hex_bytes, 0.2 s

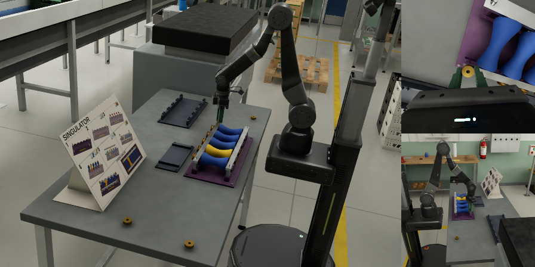R 169 826 1853, 1 100 0, 14 0 -99, 28. Base. Camera 916, 4 44 90, 100 -9 0

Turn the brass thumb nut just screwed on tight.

8018008007FC7E48929AC800800800
